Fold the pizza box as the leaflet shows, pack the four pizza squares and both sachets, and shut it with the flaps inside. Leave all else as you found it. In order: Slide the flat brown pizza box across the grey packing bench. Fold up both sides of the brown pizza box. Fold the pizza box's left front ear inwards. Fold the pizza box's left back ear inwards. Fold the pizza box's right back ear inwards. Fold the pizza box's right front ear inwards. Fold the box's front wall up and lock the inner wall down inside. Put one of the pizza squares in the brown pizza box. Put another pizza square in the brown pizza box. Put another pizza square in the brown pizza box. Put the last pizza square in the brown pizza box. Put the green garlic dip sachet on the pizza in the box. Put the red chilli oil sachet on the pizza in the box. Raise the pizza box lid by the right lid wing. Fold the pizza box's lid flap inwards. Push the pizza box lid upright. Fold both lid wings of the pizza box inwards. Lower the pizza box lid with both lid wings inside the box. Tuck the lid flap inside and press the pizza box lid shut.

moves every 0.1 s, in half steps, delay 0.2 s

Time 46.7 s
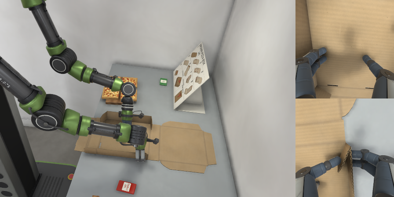C539 R518737440514599499492500400015t500485625i512518628m488517628e429650415 L498738480504600501493501400090t500554645i512447647m488447646e416658515

Rt500501501i500497500
Rt500501501i500497500
R498502500t500500501i500499500m500499500
Rt500502500i500497500m500497500
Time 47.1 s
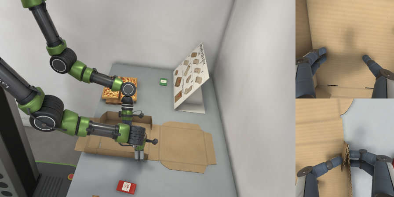C539 R517737439514599499492500400010t500487626i512515629m488514629e428650415 L498738480504600500493501400090t500554646i512447647m488447646e416658515

Rt500502500
Rt500503500i500496500m500497500
Rt500503499i500496499m500497499 Lm500509502
R502500504m500496499
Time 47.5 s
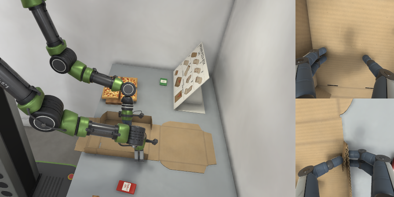C539 R517737439514599499492500400007t500489627i512513629m488513629e428650415 L498738480504600501493501400090t500554646i512447647m488447647e416658515

R504500506t500504499i500495499m500495499
R507500508t500502499i500497499m500497499
R509500507t500501500i500499500m500499500 Lt500497500
R511500507t500500499i500501500m500501500
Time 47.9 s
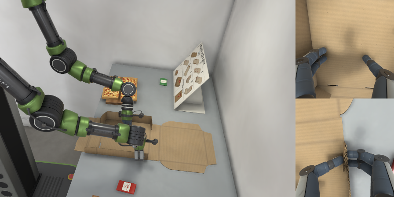C539 R517737439514599499492500400004t500490627i512511629m488511629e428650415 L498738480504600500493501400090t500554646i512447647m488447646e416658515

R513500507t500498500i500502500m500502500
R515500507t500500499i500500499m500500499
R517500507t500499500i500501500m500501500 Lm500510503
R517500507t500497500i500502500m500502500
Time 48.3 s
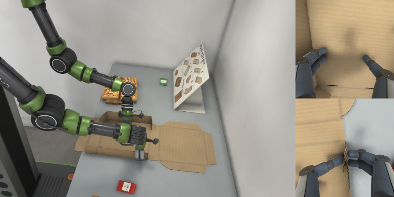C539 R518737440514599499492500400008t500489627i512514630m488514629e430649415 L498738480504600501493501400090t500554645i512447647m488447646e416658515

R518498505t500487501i500510500m500510500
R520498505t500491502i500506500m500506500
R520500501t500485502i500513500m500513500
R518502501500500498500t500494502i500506501m500505501
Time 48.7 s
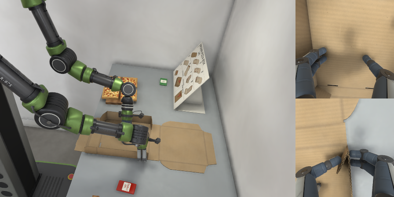C539 R520737441514599499492500400021t500481627i512519630m488519630e432648416 L498738480504600501493501400090t500554645i512447647m488447647e416658515

R520500499t500493501i500508501m500506501 Lt500496501
R520500497500500496500i500503500
R526498494498500494500t500495500i500504500m500505500 Lm500510502
R530500492497500492500
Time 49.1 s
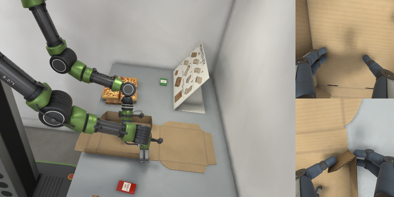C539 R524737441515599499492500400040t500471629i512529631m488528631e437644416 L498738480504600501493501400090t500554646i512447647m488447647e416658515

R533500490495500492500t500497500i500503500m500503500
R535494488493500490500
R527470488493500492500
R512444493t500498502i500502502m500502502
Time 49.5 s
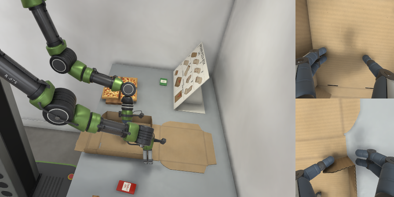C539 R529737439519598497492498400047t500467629i512532630m488531631e441641416 L498738480504600500493501400090t500554646i512447647m488447646e416658515

R471432492494500500500
R429436487492500503500t500497504i500503504m500503504
R390456481490500505500
R370472479488500505500t500497504i500502504m500503504
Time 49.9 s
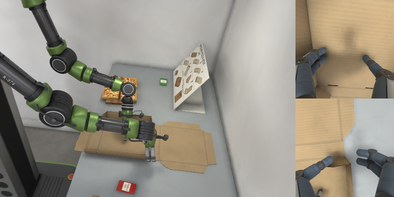C539 R527727437521598494492495400052t500465632i512535633m488534633e432648415 L498738480504600500493501400090t500554646i512447647m488447646e416658515

R360484478488500505500t500498503m500502503 Lt500496500
R356488478488500505500t500497504i500502504m500503504
R356490478488500507500t500498503i500502503m500502503
R356490478486502507500t500497504i500503504m500503504
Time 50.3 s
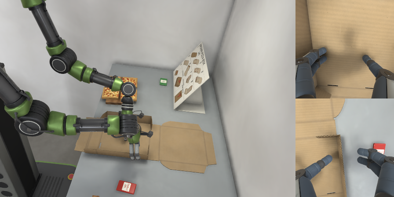C539 R506723434519597488492489401059t500461636i512537637m488538638e409658413 L498738480504600501493501400089t500553645i512447647m488447646e416658515

R356490478486502507500t500498504i500502504
R356488478486502507500t500497504i500503504m500502504
R358488476488500507500t500498503i500502503m500502503
R358490476488500507500t500497503i500503504m500503504
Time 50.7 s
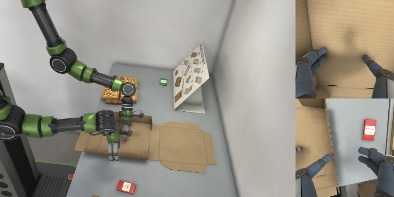C539 R483721430516597481492483402066t500458641i512541642m488541642e387662411 L498738480504600501493501400089t500553645i512447647m488447646e416658515

R364504477488500507500t500498503m500502503 Lt500497501m500511503
R374520481488500507500
R411546486
R449566491494500502500 Lm500511502
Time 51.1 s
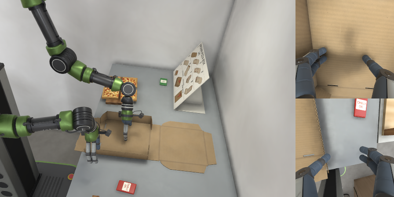C539 R460721426513596475493476403072t500455645i512544646m488544646e367661408 L498738480504600501493501400089t500553646i512447647m488447647e416658515

R482560497 L496524502
hold
hold
hold
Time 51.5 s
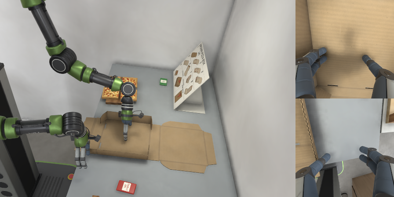C539 R454729425512596473493474404072t500455645i512544646m488544646e362660406 L498738480504600501493501400089t500553646i512447647m488447647e416658515

hold
R492504527502500500500t500501500i500499500m500499500 Lt500498500
R485506551506500500500t500503496i500496496m500497496
R489510569510500499500t500504500i500496500m500496500
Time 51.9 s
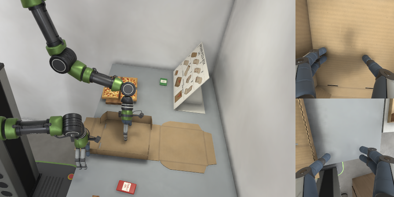C539 R453730425512596473493474404071t500455645i512544646m488544646e362660406 L498738480504600500493501400089t500553646i512447647m488447647e416658515

R499512570514500501500t500508499i500494499m500494499
R514516561518500501500t500512498i500491499m500491499
R524520552520500501500t500509497i500492498
R535522544522500498500t500506498i500494499m500494499
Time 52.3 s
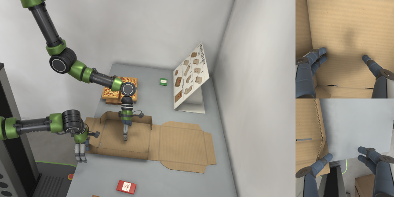C539 R452732436513597479493480402054t500465643i512537644m488537644e363660404 L498738480504600501493501400089t500553645i512447647m488447646e416658515

R545522541524500498500t500501499i500498499m500498499
R550518533522500498500t500501498i500498498m500498498
R550516525520500499500t500499499i500500499m500500499
R543512515514500499500t500501498i500499498m500499498
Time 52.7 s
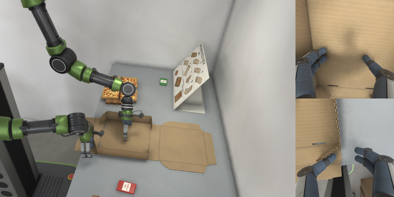C539 R458735443513599492493492401043t500471640i512531642m488531642e369661406 L498738480504600501493501400089t500553645i512447647m488447646e416658515

R539508511510500499500t500499499i500500499m500500499
R533504508t500501498i500499498m500499498 Lt500499500
R528502504t500499499i500500499m500500499
R522502502t500501498i500499498m500499498
